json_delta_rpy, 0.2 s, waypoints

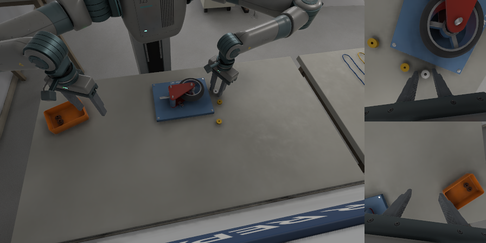R 451 -372 930, 1 0 -100, -59 -81 -1, 80. L 461 157 796, 0 0 -100, -95 -32 0, 39. Base. Camera 896 -216 1508, -42 20 -88, 38 92 2

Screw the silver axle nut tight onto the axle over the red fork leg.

{"right": {"position": {"x": -0.3, "y": -0.4, "z": 0.1}, "rotation": {"roll": -0.3, "pitch": 0.2, "yaw": 0.1}}, "left": {"position": {"x": -0.2, "y": -0.9, "z": 2.9}, "rotation": {"roll": 0.1, "pitch": -0.5, "yaw": 0.0}, "grip": 0.00}, "base": {"forward": -0.1, "left": 0.5, "turn_left": 0.0}}
